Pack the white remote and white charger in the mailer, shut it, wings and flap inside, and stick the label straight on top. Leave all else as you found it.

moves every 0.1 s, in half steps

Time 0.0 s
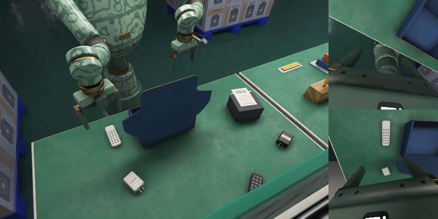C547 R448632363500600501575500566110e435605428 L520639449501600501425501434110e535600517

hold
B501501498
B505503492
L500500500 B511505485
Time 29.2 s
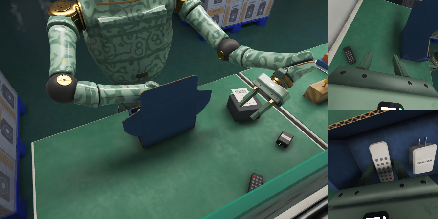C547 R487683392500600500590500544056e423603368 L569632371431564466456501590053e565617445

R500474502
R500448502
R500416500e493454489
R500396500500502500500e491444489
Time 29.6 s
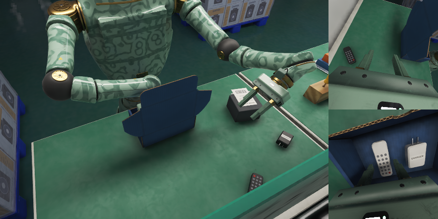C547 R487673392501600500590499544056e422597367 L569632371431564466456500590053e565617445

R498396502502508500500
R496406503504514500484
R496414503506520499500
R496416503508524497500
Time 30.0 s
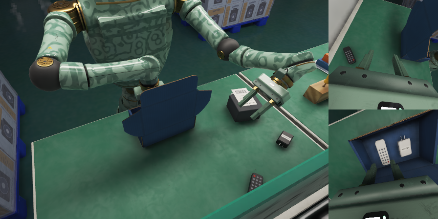C547 R486655392501600502593498538040e419586365 L569632371431564466456500590053e565616445

R494420503508526499500
R492424501508526499500
R494426499508526499500
R494428497508526497500
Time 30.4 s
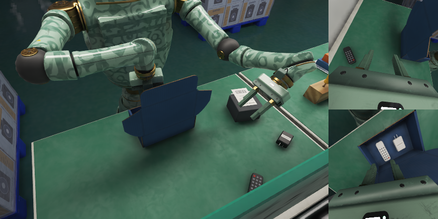C547 R485636392504600508598495517040e414579364 L569632371431564466456500590053e565616445

R495428495508526497500
R493426493508528497500e478482499
R496426487508530497500
R498430484508532497500
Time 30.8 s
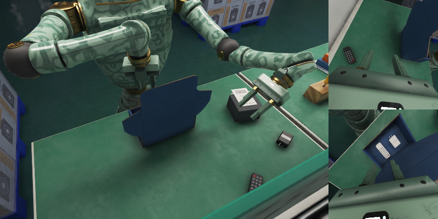C547 R484621391509599513600492496040e409574364 L569632371431564466456500590053e565617445

R501432478510534497500
R503436474510534497500
R508444467510534497500
R513452459510536497500
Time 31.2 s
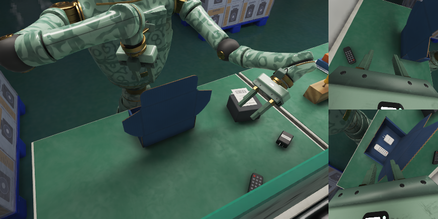C547 R484608385515597517595491471040e406570365 L569632371431564466456501590053e565617445

R518462452511540495500
R520474448511542495500
R525486445513542496500
R529496441513540496500
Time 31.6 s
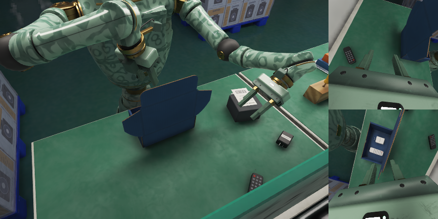C547 R489601374523595521582492443040e406570365 L569632371431564466456501590053e565617445

R532504439510540497500
R530508439508540497500
R532508439509538495500
R532508439509536495500
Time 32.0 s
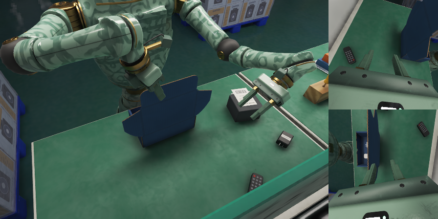C547 R495603361531593521562496422040e410572364 L569632371431564466456501590053e565617445

R529506443509534495500
R526504451508530497500
R516500470504518499500
hold
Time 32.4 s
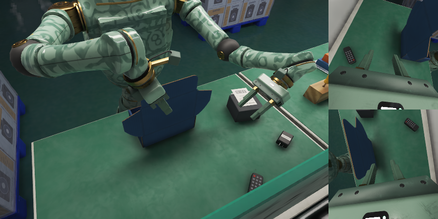C547 R500604351537591520546501411040e415574364 L569632371431564466456501590053e565617445

hold
hold
B499500500
B490499500
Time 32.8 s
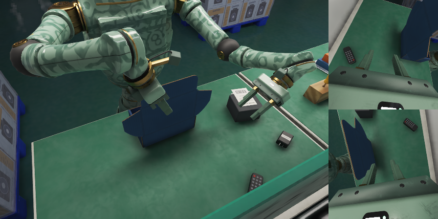C547 R500604351537591519545500411040e414574365 L569632371431564466456501590053e565617445

B475499501
B460498502
B452498502
B452497502
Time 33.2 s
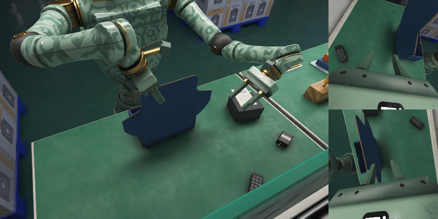C547 R495604361537591519545500411040e408574377 L563632381431564466456500590053e558617458

B461498501
B478499501
hold
hold
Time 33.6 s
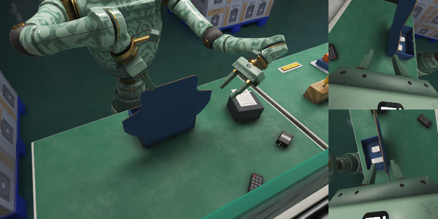C547 R488603374537591519546500411040e403574386 L557631395432564465455501589053e553617469

hold
hold
hold
hold
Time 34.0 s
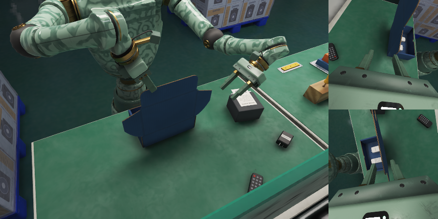C547 R489604373537591519546500411040e403574386 L557632394432564465455501589053e553617468

hold
hold
hold
hold
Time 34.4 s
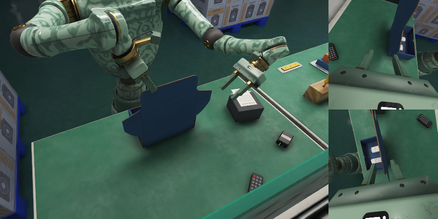C547 R489604373537591519546500411040e403574386 L557632394432564466455500589053e553617468

Le511496509
Le524492519
Le529488524
Le530486522
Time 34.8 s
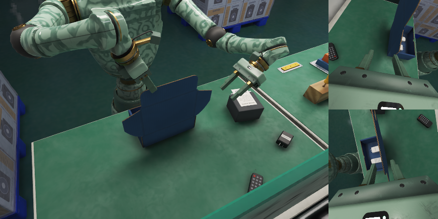C547 R489604373537591519546500411040e403574386 L557632394432564466455500590053e557615471

Le528482522
Le524482519
hold
hold
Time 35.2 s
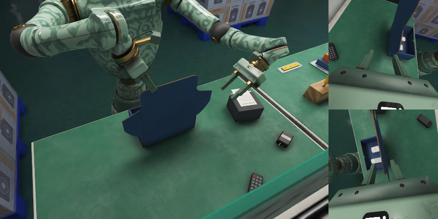C547 R489604373537591519546500411040e403574386 L557632394432564466455500590053e562612475

hold
R504514502 L487508494
R509530505 L473520489
R515546506500502500500 L462530483
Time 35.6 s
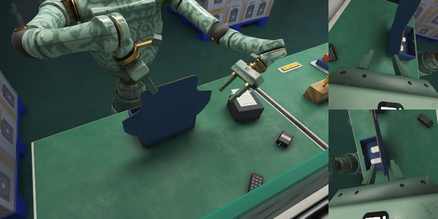C547 R490607373537591519546500411040e404575386 L555634392432564466455500590053e560614474

R519554508 L456536480
R517548508 L458532481
R513536508500500498500 L469526486
R505520505 L483514494
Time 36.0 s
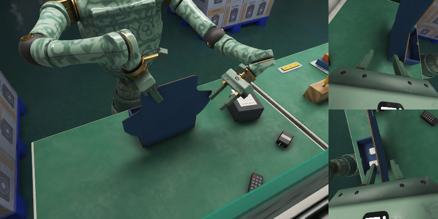C547 R494617375538591519545500411040e405581386 L547641388432564466456500590053e556618473

R502506502 L494504499
hold
R500500502500502500460
hold
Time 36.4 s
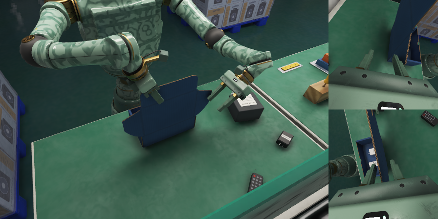C547 R494618375538591519544500410026e405582386 L546641388432564466455501590053e556619473

R498498500500500500500
hold
hold
hold
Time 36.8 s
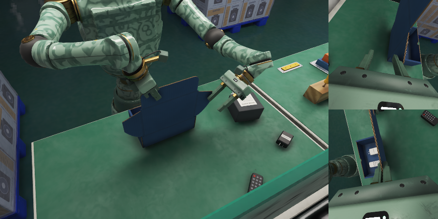C547 R494618375538590519544500410002e405582386 L546641388432564466455500590053e556619473

L488498519
L476498535
R500498502 L465498542
L455498539
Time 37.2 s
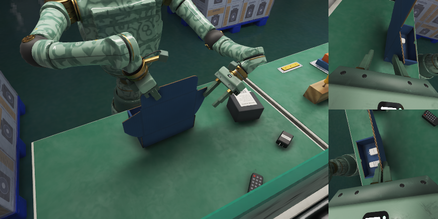C547 R494618375537591520546501411003e405582386 L541641395432565465455501589053e557624479

L444498525
L440498513
L440498497
L443500485
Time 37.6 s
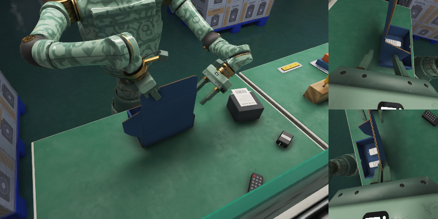C547 R494618375537591520545501411003e406582386 L529641396432565466455501590054e556629483

L453500476
L465498470
L482498480
hold
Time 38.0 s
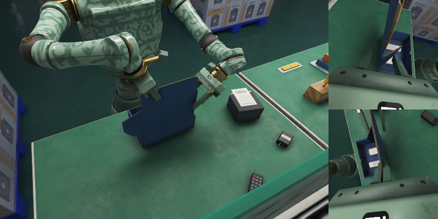C547 R494618374538591519545500411002e405582386 L523641392432565466456501590054e552629478

L500500500
L500500500500500500460
L498500500500500500460
L500498500500500500460
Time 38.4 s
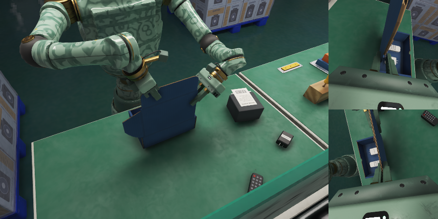C547 R494618375538590519545500411002e405582386 L523641391432565466456500590015e552629478

hold
hold
hold
hold
hold
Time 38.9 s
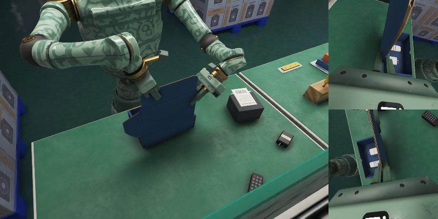C547 R494618375538590520546501411003e406582386 L523641391431565466456500590006e552628478

R500498498498504500524
hold
hold
hold
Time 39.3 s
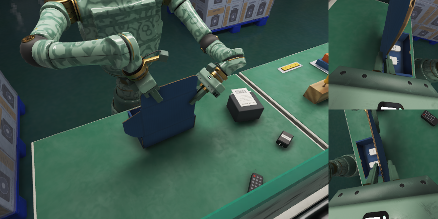C547 R494618375538591519545500411027e405582386 L523641391431565466456500590006e552628478

R496500500500500498528
R481500492503500494500
R460502481505500489500
R439504468508500481500 L498498500
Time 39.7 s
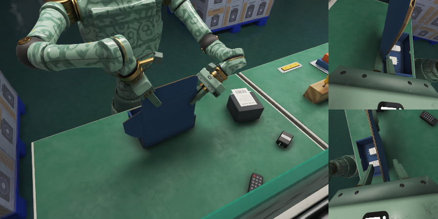C547 R490618373542589521544500410055e400584386 L523641392431564466456500590006e552628478

R426506459513500477500
R430510449515500474500
R441518440516500470500
R466532433514500469500
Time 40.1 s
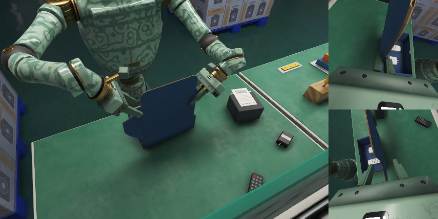C547 R476621362557577529545500410055e386591387 L523641391432565466456500590006e552628478

R488546434514500471500
R502568454511500479500
R502584480505500489500
R496570514
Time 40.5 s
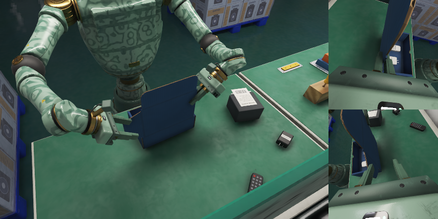C547 R475632352568565534545500411055e389600388 L523641391431565466456500590006e552629478

R489544537
R489520553
R498518564
R516518566
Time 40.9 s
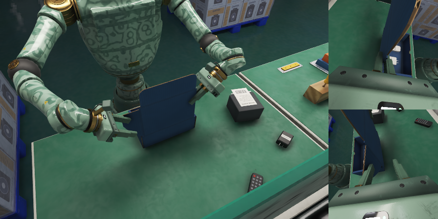C547 R472640361569564534544500410054e381605390 L523641392431565467457501590006e552628478

R529504558 L500500498502496502500
R540502551500500500500
R547500540
R551498524
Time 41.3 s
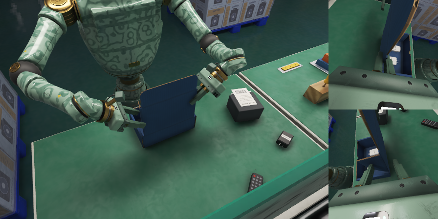C547 R480641371569564534544500410055e381608391 L523641392431564466456500590006e552628478

R547498512 L498498500
R530498506
hold
hold
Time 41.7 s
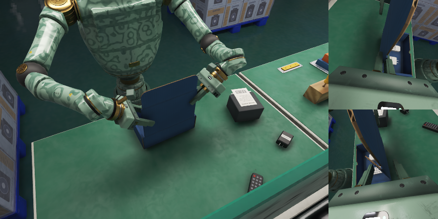C547 R486640372568564534545501410055e386608391 L523641391431564466456500590006e552629478

R500498502498500500460
R500498500500500500460
R500500500500500500462
hold
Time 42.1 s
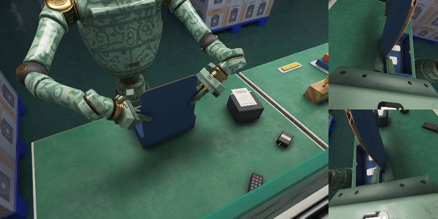C547 R486640372568564535545500411008e386608390 L523641392431565467456500590006e552628478

hold
hold
R497500506493504495500 L495498505492498497500
R494500513485504492500 L492498513485498494500
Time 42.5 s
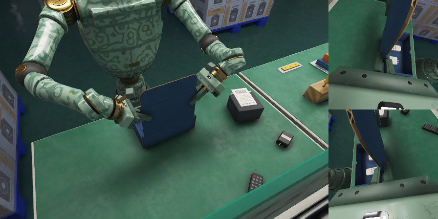C547 R485640373569564533546496411007e385608391 L523641392432565464457504590006e552629479

R489502523477504487500 L487500523475498489500
R486506529470504484500 L484502528467498486500
R486508531466502482500e442528525 L484506532464498483500
R486510531466502482500 L484508532464498483500
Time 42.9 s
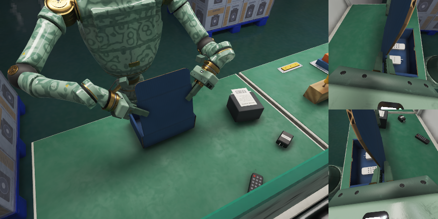C547 R483641378576562520544474414007e375612394 L520642397439563452458526587006e551638489

R486514529466502482500 L486510531464498483500
R486516529466504482500 L486512529462500483500
R486518529466504482500 L486516529464500485500e448550564
R487520527466502482500 L487518527464498485500
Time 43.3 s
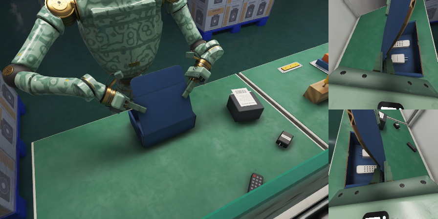C547 R480644384584554503538444426007e365616400 L517646404448555435464555575006e544647502

R487522523466502480500 L487520525464498485500
R487524521466502480500 L489522523464498485500
R490524519470502482500 L489522521465498488500
R490522517472502482500 L492522519469500488500
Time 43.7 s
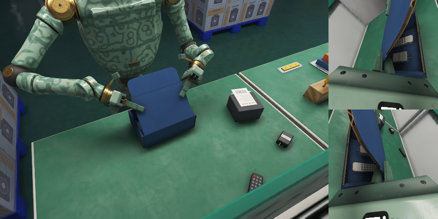C547 R478649389590542491530423443007e358621408 L515650408454542422472577558006e531655515

R492518513479502487500 L494516513477500491500
R495512507487502490521 L497512510484498496500e463512526
L500506504490498499500
R500502500
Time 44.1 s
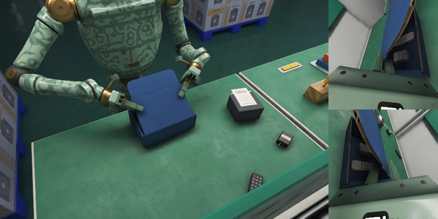C547 R477651390592536487525417450028e355625412 L514652410456536418476583550006e524658521

hold
R498498502
R479490504
R457480505
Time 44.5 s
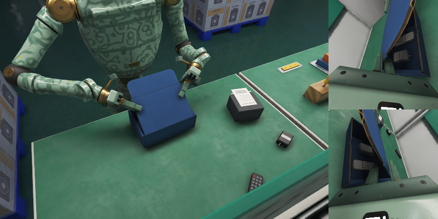C547 R474650391592536486525417449028e354624413 L514652410456536418475583550006e524658521

R439466507502502502500
R435452504505504507500
R470444498512506516500
R510442497517510524500
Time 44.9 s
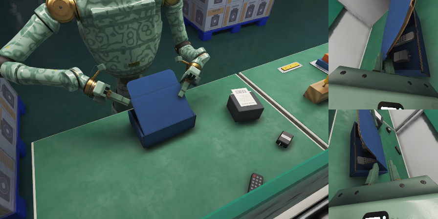C547 R464642391590542485528421445028e344614414 L514652410456536418476583550006e524658521

R546456518519510527500
R566470540517512526472
R576482558517512526500
R577486564517512524500
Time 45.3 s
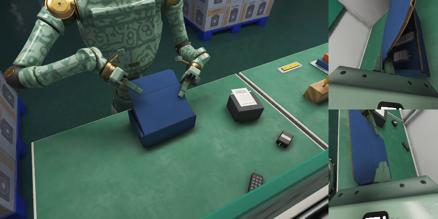C547 R479634400578561485537437431000e363619403 L514652410456536418476583550006e524658521

R577490566515510524500
R577490566515510524500
R577490566517510524500e644460461
R573492565517510524500e633434466
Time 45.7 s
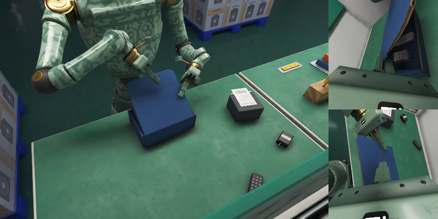C547 R493632412567573488540451423000e393617394 L514652410455536418476583550006e524658521

R561500560514510520500e614430478
R546508554510508515500e586444490
R519524543507504509500e546470500
R498540534e510490499
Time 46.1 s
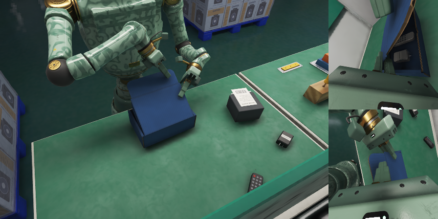C547 R503634423557582490541462417000e412605391 L514652410455536418476583550006e524658521

R487552527e494498497
R487556521e492508501
R492562513
R496564503
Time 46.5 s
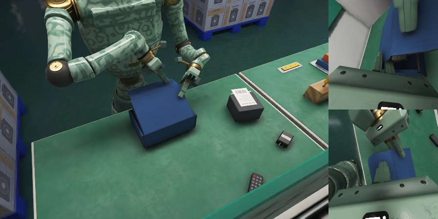C547 R502646427558581490540461417000e411607391 L514653410455537418478584550007e524657521

R499560494
R501552488
R501538490503500504500
hold
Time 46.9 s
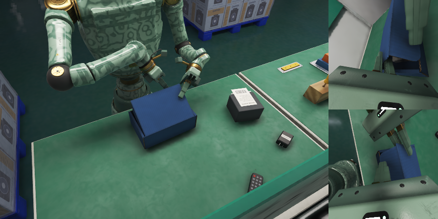C547 R503654425557582491541462417000e409612393 L514653409456537418477584550006e523658521

hold
L498496504
R500506498
R503516490500498500500 L498498504
